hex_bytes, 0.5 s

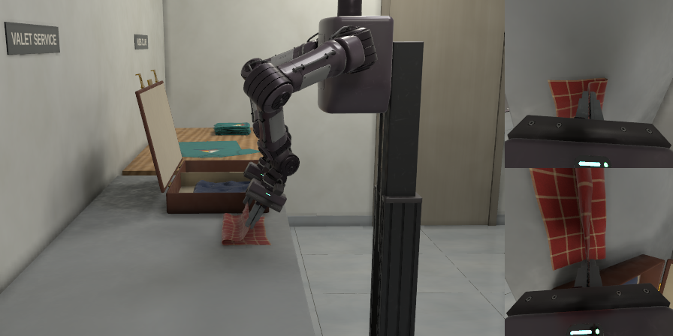R -18 510 1834, -48 88 -2, -88 -48 -2, 2. L -8 509 1590, -48 88 -1, -88 -48 -3, 2. Base. Camera 571, 0 21 98, 100 0 0

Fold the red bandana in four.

8006AA8916F67FA801FFF80D6AE8956F77F6810FE6800800800
